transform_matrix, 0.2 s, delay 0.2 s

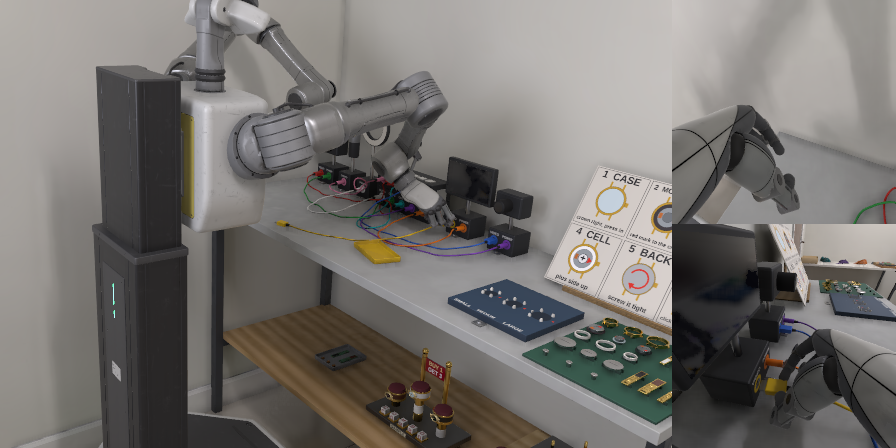R 715 -111 32, 52 -5 -85, -9 -100 0, 5, tips 17 36 122, 22 66 124, 7 48 68, -11 47 61. L 453 322 193, 44 37 -82, 65 -76 1, 17, tips 16 -28 123, 17 -74 124, 7 -47 80, -11 -43 71. Base. Camera -717 -1392 655, 60 73 -32, 78 -62 6
right matrix: 0.846 -0.093 0.525 0.715 -0.081 -0.996 -0.047 -0.111 0.527 -0.003 -0.850 0.032; gripper: 0.005; thumb: 0.017 0.036 0.122; index: 0.022 0.066 0.124; middle: 0.007 0.048 0.068; ring: -0.011 0.047 0.061
left matrix: 0.621 0.645 0.445 0.453 0.529 -0.764 0.370 0.322 0.579 0.005 -0.816 0.193; gripper: 0.017; thumb: 0.016 -0.028 0.123; index: 0.017 -0.074 0.124; middle: 0.007 -0.047 0.080; ring: -0.011 -0.043 0.071
base: 0.000 0.000 0.000

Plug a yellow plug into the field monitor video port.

right matrix: 0.847 -0.137 0.514 0.722 -0.119 -0.991 -0.068 -0.111 0.519 -0.004 -0.855 0.032; gripper: 0.000; thumb: 0.022 0.053 0.116; index: 0.022 0.049 0.115; middle: 0.007 0.049 0.067
left matrix: 0.621 0.645 0.445 0.453 0.528 -0.764 0.371 0.322 0.579 0.004 -0.815 0.193; gripper: 0.016; thumb: 0.017 -0.029 0.123; index: 0.018 -0.074 0.124; ring: -0.011 -0.043 0.070
